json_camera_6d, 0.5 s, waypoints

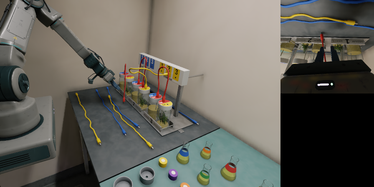R -146 -38 963, 54 63 56, -51 -28 81, 21. Base. Camera 495, 6 -90 -43
{"arm": {"position": [-0.146, -0.038, 0.963], "rotation": [-0.672, 0.720, -0.172, -0.510, -0.283, 0.812], "gripper": 0.021}, "base": [0.000, 0.000, 0.000]}

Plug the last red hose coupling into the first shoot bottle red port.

{"arm": {"position": [-0.141, -0.009, 0.948], "rotation": [-0.654, 0.724, -0.219, -0.545, -0.251, 0.800], "gripper": 0.021}, "base": [0.000, 0.000, 0.000]}
